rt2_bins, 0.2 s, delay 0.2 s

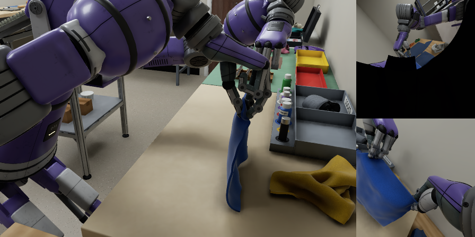R 583 -83 241, 17 -10 -98, 95 28 14, 0, tips 14 38 125, 26 49 125, 6 52 126, -11 43 56. L 589 115 234, -1 -21 -98, 9 97 -21, 0, tips 14 -38 125, 24 -51 126, 7 -52 127, -10 -43 55. Base. Camera 629 -566 455, -30 84 -45, 94 34 0

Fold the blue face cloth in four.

0 120 128 121 128 131 132 254 128 128 128 128 128 128 128 128 128 128 128 128 119 128 120 129 128 128 255 128 128 128 128 128 128 128 128 128 128 128 128 128 128 128
